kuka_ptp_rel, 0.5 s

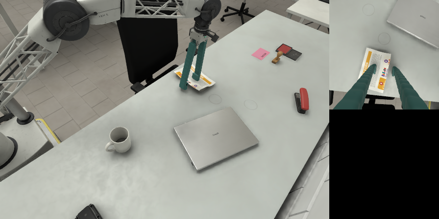R joints -66 50 49 0 82 66, 502 982 781, 0 -2 -100, 0 -100 2, 83. Torso joints 185. Camera 943 306 1535, -41 45 -79, 70 71 4

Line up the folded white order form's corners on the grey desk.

PTP_REL {A1 0.00, A2 -0.06, A3 -0.19, A4 0.00, A5 0.25, A6 0.00}
